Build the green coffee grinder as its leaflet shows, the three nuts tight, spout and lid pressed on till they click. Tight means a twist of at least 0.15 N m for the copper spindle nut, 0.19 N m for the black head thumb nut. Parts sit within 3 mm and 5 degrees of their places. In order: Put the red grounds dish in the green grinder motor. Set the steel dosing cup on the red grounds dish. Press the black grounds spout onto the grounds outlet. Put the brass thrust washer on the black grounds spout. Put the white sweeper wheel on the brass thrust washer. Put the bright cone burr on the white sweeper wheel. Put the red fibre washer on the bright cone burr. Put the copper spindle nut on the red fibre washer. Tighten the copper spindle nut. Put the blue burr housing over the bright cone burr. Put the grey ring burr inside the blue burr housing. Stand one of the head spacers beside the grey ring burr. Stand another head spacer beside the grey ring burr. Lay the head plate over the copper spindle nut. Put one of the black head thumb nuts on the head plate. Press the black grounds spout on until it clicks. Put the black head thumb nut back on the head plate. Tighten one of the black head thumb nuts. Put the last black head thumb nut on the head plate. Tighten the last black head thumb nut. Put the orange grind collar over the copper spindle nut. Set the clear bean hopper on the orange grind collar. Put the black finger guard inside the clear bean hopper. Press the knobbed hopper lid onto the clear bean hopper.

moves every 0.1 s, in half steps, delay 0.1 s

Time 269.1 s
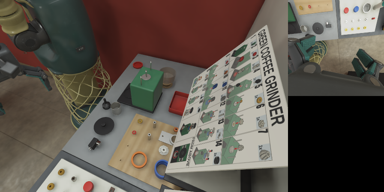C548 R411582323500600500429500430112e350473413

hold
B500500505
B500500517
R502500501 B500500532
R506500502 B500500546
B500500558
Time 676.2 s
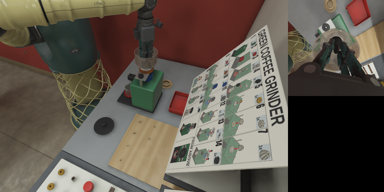C548 R498600405500600500530500405021e387537358

R488438496
R462448477
R434462460e433484472
R420480446e419498458
R418502439502502501500e417508454
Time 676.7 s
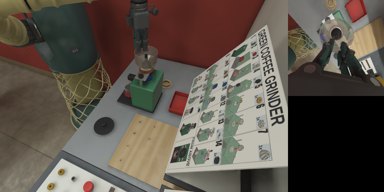C548 R488587400501600500530499404021e374532353

R424528442e419516453
R432548448500502503518e429524458
R442568454e442534461
R451580458e452540464
R456586462500502500500e458542466
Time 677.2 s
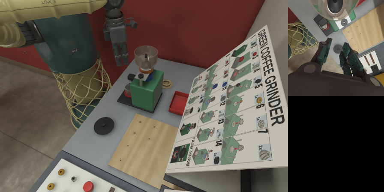C548 R469599385500600500528500404039e355540342

R458588463e458542469
R456586465e460546470
R458586463e460544473
R459586465e460542476
R459586465499502502500e462544477
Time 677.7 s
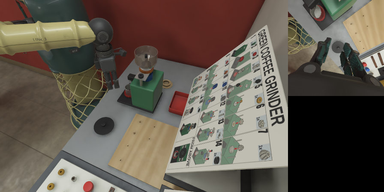C548 R457623375500600500527500404039e344552334

R459588465e463546478
R462588464500502500500e462544480
R462590467e464546481
R462588467e467546484
R464586468500502500500e466544485
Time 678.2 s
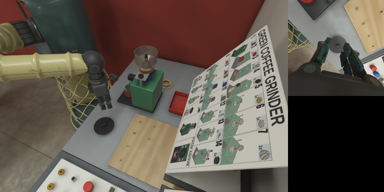C548 R446647365500600500526500403039e334564328

R465582470e473544489
R473570476e479536491
R481558482e489530494
R491540492e495520496
R496526499e501512498
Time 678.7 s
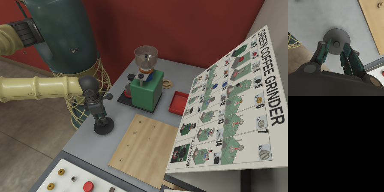C548 R439667359500600501525501403039e329574326

R500512500e501508498
hold
hold
hold
R502510501
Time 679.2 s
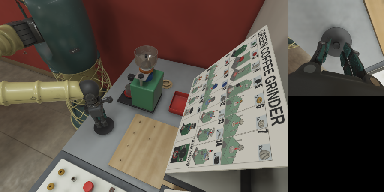C548 R439669359500600500525500403039e329575326

R503522500
R501526498
R500524500
R500522503
R502516501e506510499
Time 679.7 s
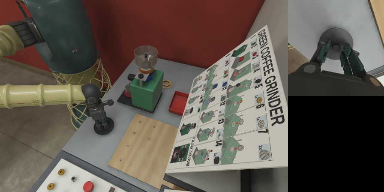C548 R439676359500600501525501403039e331577326

R501508498e503508500
Re498508499
hold
R499500502498502499472
hold
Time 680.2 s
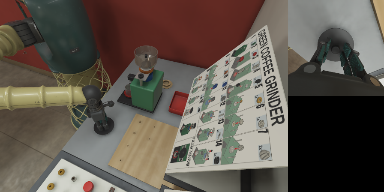C548 R439677359500600500524500403038e330579325

R500500500499500502500
hold
R502500501
hold
hold
R502486501
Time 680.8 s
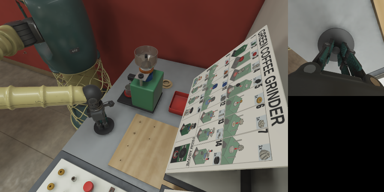C548 R439677359500600500524500403022e331578325

R505468504500498500500
R511448512500492500500e502476504
R518434519500486500500e506472505
R524420524500482500500e518464509
R529408528500480500500e521452512
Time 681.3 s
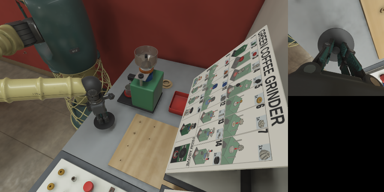C548 R443662362500600499533499406022e332571327

R532402531502478501500e523450513
R532402531502478501500e526450516
R532404531500480500500e526456516
R532406531500480500500e527458517
R533404532500480500500e529456518
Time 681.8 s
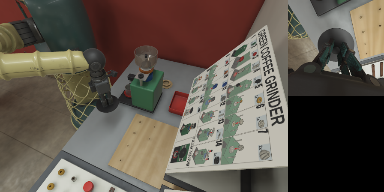C548 R451635370500600500552499414022e339558331

R534406535500482500500e533458519
R535406536500484500500e535458520
R535408536500486500500e535458523
R535408536500488500500e536458526
R537408537500486500500e539458528
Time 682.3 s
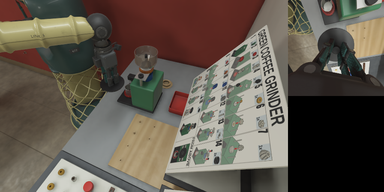C548 R461610380500600499564499423022e348546337

R537408537500486500500e539460528
R538410538500486500500e542460531
R545418543500486500500e551462533
R552426550500484500500e558468536
R563450558500484500500e571476539
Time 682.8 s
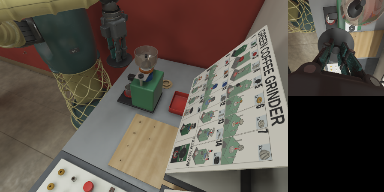C548 R472586391500600500574500433022e361535346

R572470563500486500500e581484542
R576486566500486500500e585490545
R574494564500486500500e580498544
R563502553500488497500e565502537
R548510539500492497500e548506526
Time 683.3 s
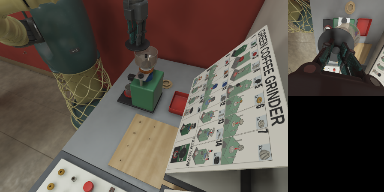C548 R492582408499600499582500443022e383533358

R527518521500494497500
R511520509
R502514501
hold
hold
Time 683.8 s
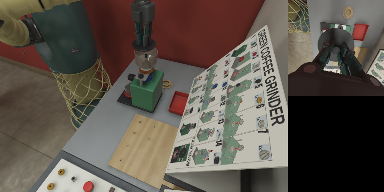C548 R496586411500600499584499445022e387535359

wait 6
R501500498
R504502495
R503504493
R505504491
R505502491
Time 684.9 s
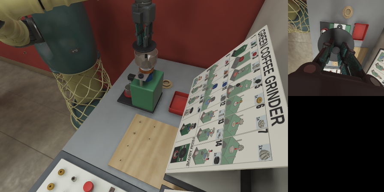C548 R496587409500600499584499445022e387535359

R503502493
R503504493
R505504491
R505504491
R503504493e504510495
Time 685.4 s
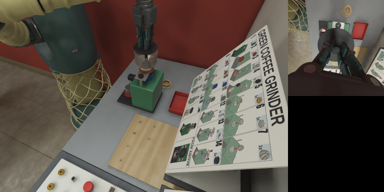C548 R498588406500600500584499445022e387536358

R502504494
R501508496
R501510498
R500510500
R499510502
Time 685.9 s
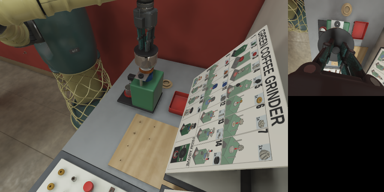C548 R498590405500600499584499445022e388538357

R499510502
R500508500
R500506500
R500506500
R500506500
